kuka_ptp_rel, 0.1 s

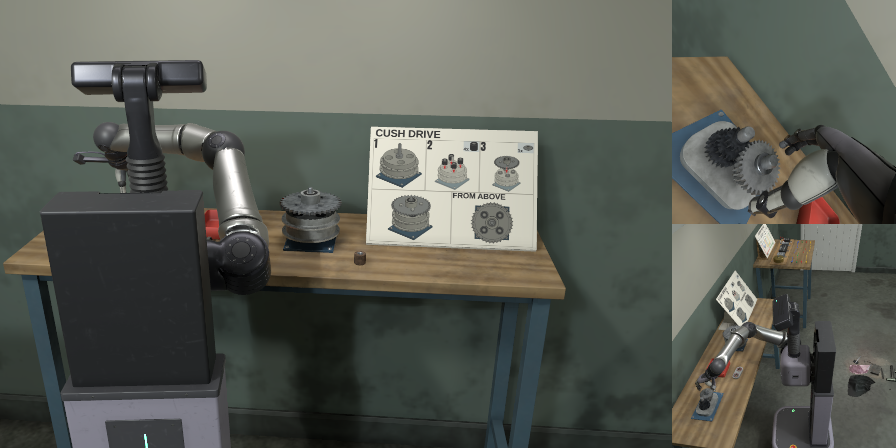R joints 125 -6 77 72 -89 -83 83, 507 164 929, -1 -3 -100, 99 -14 0, 66, tips 13 -2 105, 20 77 106, 6 77 105, -8 33 55. Torso joints 576. Base. Camera -1062 -284 1515, 92 -4 -39, -4 -100 1

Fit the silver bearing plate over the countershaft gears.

PTP_REL {A1 1.36, A2 4.45, A3 0.28, A4 6.41, A5 0.17, A6 -0.35, A7 2.26}
GRIP(64.6)
SET_index({index_x 0.0, index_y -1.8, index_z 0.0})
SET_middle({middle_x -0.1, middle_y -1.7, middle_z 0.0})
